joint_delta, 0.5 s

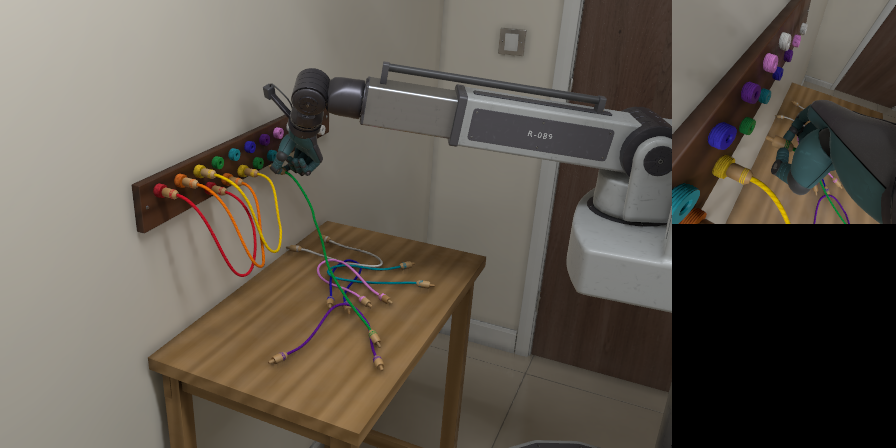R joints -19 97 147 -25 -84 124, 738 154 262, 46 29 -84, -5 -94 -35, 0, tips 17 36 104, 19 59 104, 7 32 69, -8 28 64, -17 31 56. Torso joints 703. Base. Camera 74 1376 784, 36 -83 -42, -91 -40 1

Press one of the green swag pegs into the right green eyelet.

R507497505500507495501t501514491i503485490m500500499r500500498l500501499 B500500500
